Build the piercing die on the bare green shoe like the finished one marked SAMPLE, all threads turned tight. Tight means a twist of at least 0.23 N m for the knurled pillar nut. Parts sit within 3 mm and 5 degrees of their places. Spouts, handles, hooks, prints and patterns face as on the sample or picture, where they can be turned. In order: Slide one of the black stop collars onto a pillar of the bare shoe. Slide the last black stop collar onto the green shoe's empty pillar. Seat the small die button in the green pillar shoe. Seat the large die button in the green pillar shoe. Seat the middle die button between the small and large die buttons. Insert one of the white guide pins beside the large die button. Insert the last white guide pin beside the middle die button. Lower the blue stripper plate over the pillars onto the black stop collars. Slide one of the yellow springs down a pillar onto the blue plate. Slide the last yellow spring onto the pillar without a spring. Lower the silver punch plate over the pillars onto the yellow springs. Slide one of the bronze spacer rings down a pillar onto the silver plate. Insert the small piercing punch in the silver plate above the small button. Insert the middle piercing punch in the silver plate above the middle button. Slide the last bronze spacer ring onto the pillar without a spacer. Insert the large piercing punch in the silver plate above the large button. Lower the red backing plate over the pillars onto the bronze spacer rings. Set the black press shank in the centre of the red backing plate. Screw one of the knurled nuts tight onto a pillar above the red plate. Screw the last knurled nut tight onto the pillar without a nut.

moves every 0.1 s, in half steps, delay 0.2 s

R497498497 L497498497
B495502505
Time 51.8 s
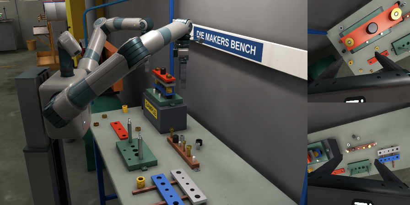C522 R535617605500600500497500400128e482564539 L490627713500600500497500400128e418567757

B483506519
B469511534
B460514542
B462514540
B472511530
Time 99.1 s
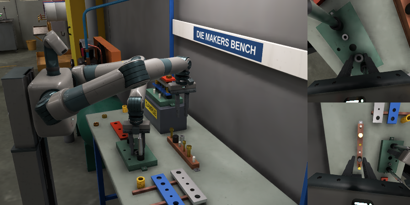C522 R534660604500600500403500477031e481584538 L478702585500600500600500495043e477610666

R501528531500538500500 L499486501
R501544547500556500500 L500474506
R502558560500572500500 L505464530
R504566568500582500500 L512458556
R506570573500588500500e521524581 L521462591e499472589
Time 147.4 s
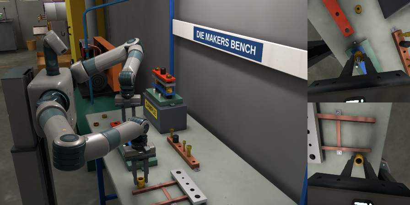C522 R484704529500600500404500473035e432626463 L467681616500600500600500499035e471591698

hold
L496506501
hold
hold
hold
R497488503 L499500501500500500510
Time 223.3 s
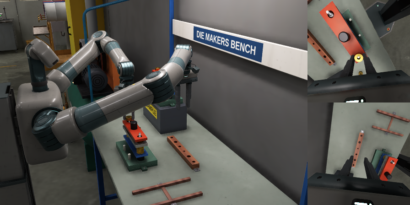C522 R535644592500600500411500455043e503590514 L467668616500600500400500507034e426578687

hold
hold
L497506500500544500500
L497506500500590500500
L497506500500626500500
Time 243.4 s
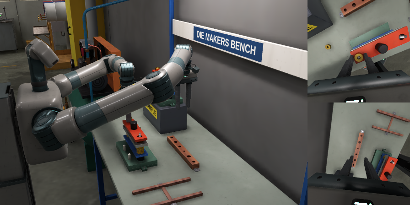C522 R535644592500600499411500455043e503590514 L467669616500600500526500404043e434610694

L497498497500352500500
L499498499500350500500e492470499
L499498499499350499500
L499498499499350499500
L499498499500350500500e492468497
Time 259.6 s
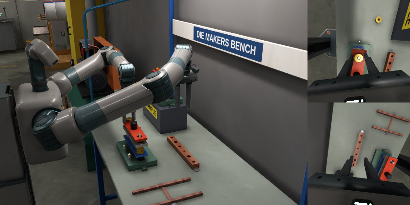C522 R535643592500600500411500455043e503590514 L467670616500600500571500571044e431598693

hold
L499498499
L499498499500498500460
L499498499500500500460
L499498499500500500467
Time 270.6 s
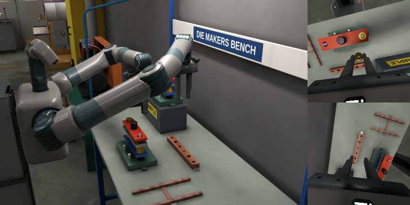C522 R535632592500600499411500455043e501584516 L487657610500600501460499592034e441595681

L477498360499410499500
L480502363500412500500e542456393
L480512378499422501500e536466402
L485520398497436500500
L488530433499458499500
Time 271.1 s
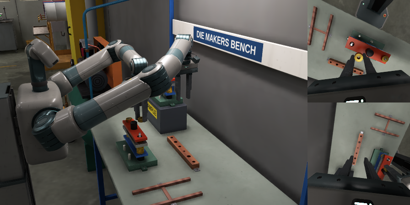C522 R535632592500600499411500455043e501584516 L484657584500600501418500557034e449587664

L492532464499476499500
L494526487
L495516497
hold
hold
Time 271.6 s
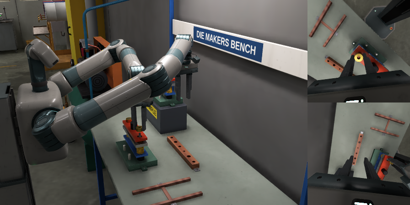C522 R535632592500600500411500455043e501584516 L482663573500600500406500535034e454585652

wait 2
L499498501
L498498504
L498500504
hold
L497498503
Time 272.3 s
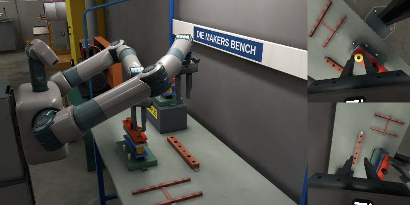C522 R535632592500600500411500455043e501584516 L482663574500600500406500535034e454585653

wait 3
L497504500
L499512501
L497520503
L497522500
L497522500
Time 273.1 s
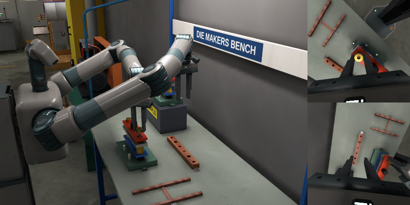C522 R535632592500600500411500455043e501584516 L482665574500600500406500535034e454586653

L497520500
L497514500
hold
hold
hold
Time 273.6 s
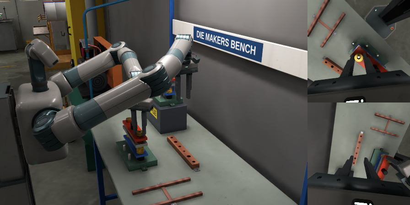C522 R535632592500600500411500455043e501584516 L482668574500600500406500535034e455588653

L496506501500544500500
L496506501500588500500
L496506501500624500500
L496506501500636500500
L496506501500640500500
L496506501500642500500
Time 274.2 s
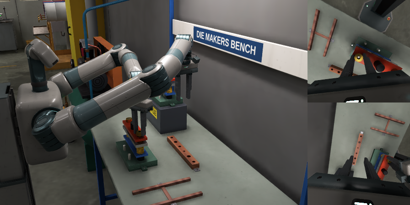C522 R535632592500600500411500455043e501584516 L483668574500600500431500573034e456593654

L496506501500644500500
L496504501500644500500
L496504501500644500500
L496504501500642500500
L494504502500642500500
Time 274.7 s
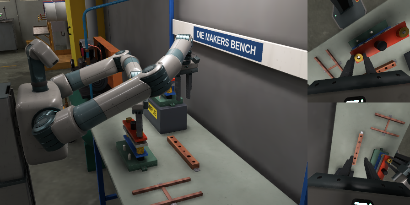C522 R535632592500600500411500455043e501584516 L483668574500600500523500597034e459601655

L496504504501642499500e508534501
L496504504501644499500
L496504504501644499500
L496504504501644499500
L497504503501644499500
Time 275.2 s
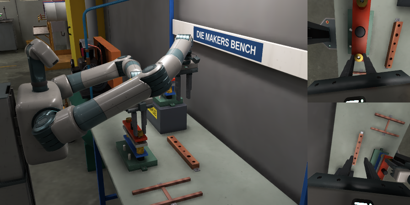C522 R535632592500600500411500455043e501584516 L482668574500600500594500535034e460607655

L497504503501644499500
L497504503501644499500
L497504503501642499500
L497504503500642500500
L497504503500642500500e501516501
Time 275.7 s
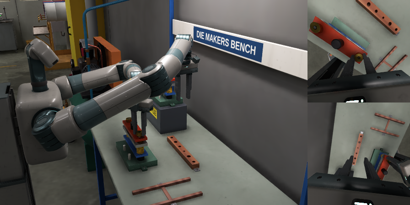C522 R535632592500600500411500455043e501584516 L482668574500600500580500440034e462613655

L497504503500644500500e497490503
L497504503500644500500
L497504503500644500500
L497504503500644500500
L499504501500644500500
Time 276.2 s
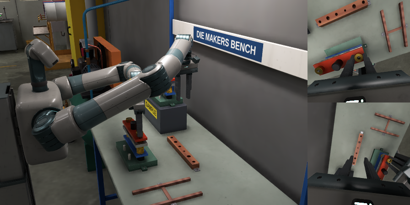C522 R535632592500600500411500455043e501584516 L482668574500600500504500400034e462613655

L499502501500642500500e504522496
L499502501500636500500
L499502501500598500500
L499502501500556500500
hold
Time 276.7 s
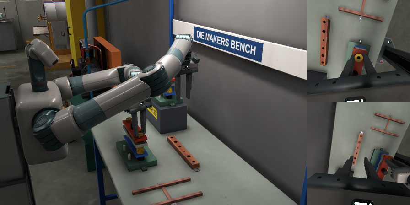C522 R535632592500600500411500455043e501584516 L482669574500600500415500448034e462617654

hold
hold
L497502500500502500500
hold
L497504500500502500510
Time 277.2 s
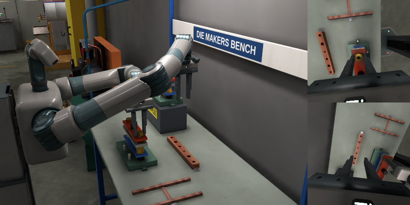C522 R535632592500600500411500455043e501584516 L482669574500600500407500463034e463618654

hold
hold
hold
L496496501500490500500
L497494500500476500500
L497494500500446500500
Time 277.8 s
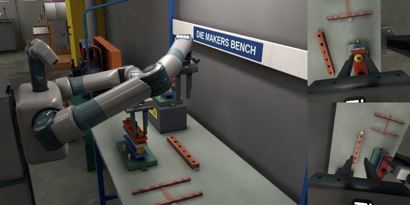C522 R535632592500600500411500455043e501584516 L482669574500600500407500463044e463618654

L497496500501408499500
L497498500501378499500
L497498500499360499500
L497498500499354499500
L497498500499352499500e494476505
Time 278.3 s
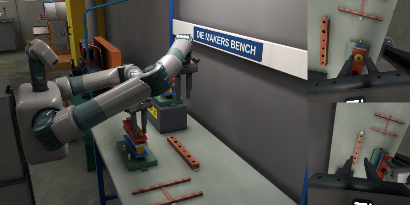C522 R535632592500600500411500455043e501584516 L482669574500600501438501421044e462615654

L497498500500350500500
L497498500500350500500
L497498500500350500500
L497498500497350500500e493472504
L497498500499350499500
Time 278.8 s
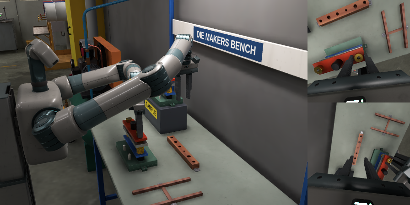C522 R535632592500600500411500455043e501584516 L482669574500600501537501407044e461610655

L499498501499350499500
L497498500500352500500
L497498500500352500500
L497498500499350499500e490466501
L499500501499350499500
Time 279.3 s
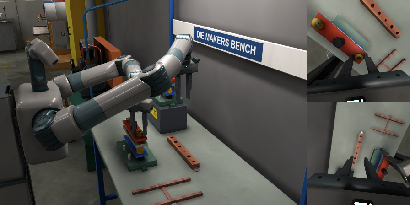C522 R535632592500600500411500455043e501584516 L482669574500600500599500485044e460603655

L499498501499350499500
L499498501500350500500
L497498500500350500500
L497498500500350500500e488458495
L497498500499352499500
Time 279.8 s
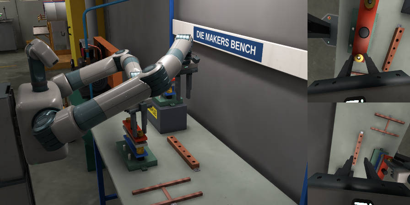C522 R535632592500600500411500455043e501584516 L482669574500600500563500578044e457596654

L497498500499352499500
L496498501499350499500
L497498500500350500500
L497498500500350500500e483452483
L497498500500350500500
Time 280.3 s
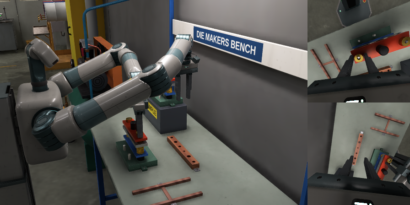C522 R535632592500600500411500455043e501584516 L482669574500600500464500593044e454586653

L499498501500376500500
L499498501500420500500
L499498501
hold
L497498500500496500460
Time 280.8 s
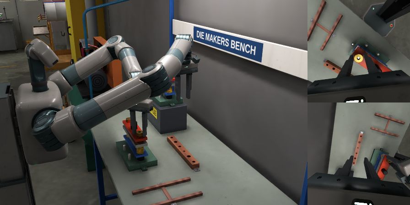C522 R535632592500600500411500455043e501584516 L482669574500600500407500538044e452579650

L497498500500500500460
L496498501500500500467
hold
L496498501500524500500
L496498501500566500500
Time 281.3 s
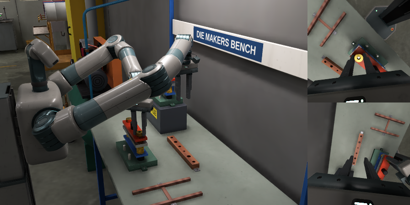C522 R535632592500600500411500455043e501584516 L482669574500600500405500532033e451578649

L496498501500606500500
L497498500500630500500
L497498500500640500500
L497498500500642500500
L497498500500642500500
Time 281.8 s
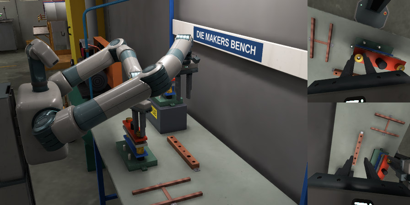C522 R535632592500600500411500455043e501584516 L482669574500600500445500584033e454586652

L497498500500642500500e515544511
L497498500500642500500
L497498500500642500500
L497498500500642500500
L497498500500642500500
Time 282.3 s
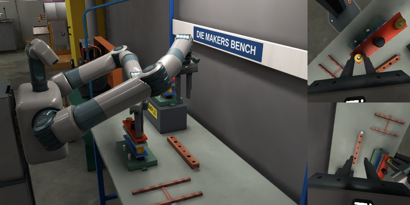C522 R535632592500600500411500455043e501584516 L482669574500600500540500592033e457594654

L497498500500642500500
L497496500500642500500
L497496500500642500500
L497496500500642500500e507532502
L497496500500642500500
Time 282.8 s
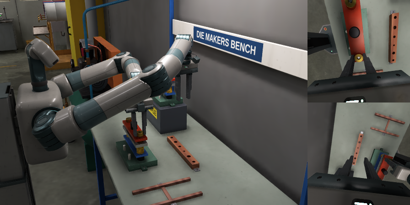C522 R535632592500600500411500455043e501584516 L482669574500600500599500516033e459603655

L497496500500644500500
L497496500500644500500
L497496500500642500500
L497496500500642500500
L496496501500642500500
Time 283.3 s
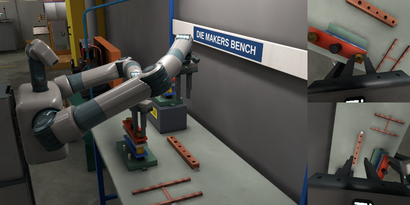C522 R535632592500600500411500455043e500584516 L482669574500600500567500426033e461609655

L496496501500642500500e504524502
L496496501500642500500
L496496501500644500500
L496496501500644500500
L496496501500642500500
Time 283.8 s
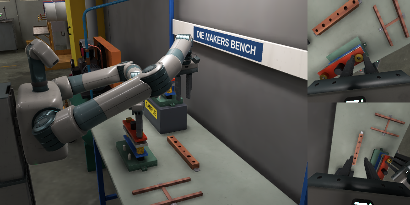C522 R535632592500600500411500455043e501584516 L482669574500600500485500401033e462613655

L496496501500642500500
L496496501500618500500
L496496501500576500500
hold
L496496501500514500500
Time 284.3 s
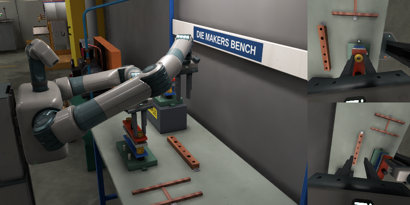C522 R535632592500600500411500455043e501584516 L482669574500600500411500454033e463618654

hold
hold
hold
L496496501500498500510
hold
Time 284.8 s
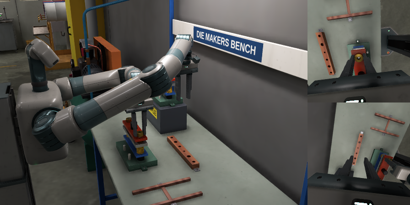C522 R535632592500600500411500455043e501584516 L482669574500600500407500464033e463619654

L497496500500490500500
L500498500500452500500
L500498500500408500500
L497498500499374499500e494476508
L496498501499358499500
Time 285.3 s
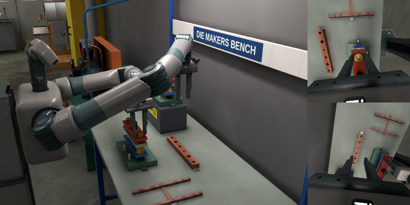C522 R535632592500600500411500455043e501584516 L482669574500600500417500445043e463618654

L496498501500354500500
L497498500500352500500
L497498500500352500500
L499498499500350500500
L497498500500350500500
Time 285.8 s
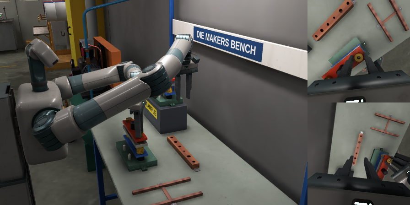C522 R535632592500600500411500455043e501584516 L482669574500600500502500400043e462612655

L497498500499350499500
L497498500499350499500e493472504
L499498501499350499500
L499498501499350499500
L497498500499350501500
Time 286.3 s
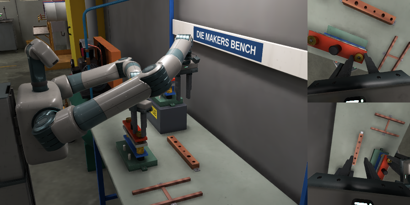C522 R535632592500600500411500455043e501584516 L482669574501600500588500452043e460607655

L497498500499352501500e490466501
L497498500500352500500
L497498500500350500500
L497498500499350499500
L497498500499350499500
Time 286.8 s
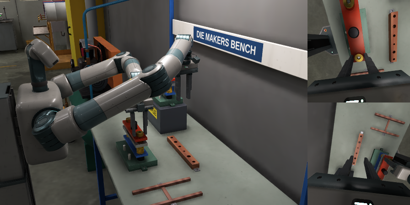C522 R535632592500600500411500455043e501584516 L482669574500600500586500551043e458599655

L497498503500350500500
L499498501500350500500
L499498501500350500500
L497498500500352500500e485454489
L497498500500352500500
